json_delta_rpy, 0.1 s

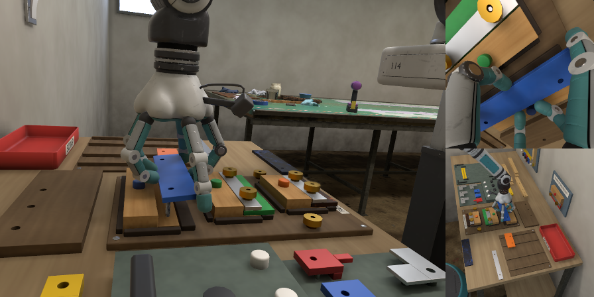R 628 88 39, 0 -2 -100, 100 1 0, 47, tips 0 -32 134, 96 -32 141, 18 25 133, -18 26 133, -96 -32 141. Base. Camera 672 543 195, -24 -94 -23, -97 23 8

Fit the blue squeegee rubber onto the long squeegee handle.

{"arm": {"position": {"x": 0.5, "y": -0.3, "z": -1.1}, "grip": 0.20}}
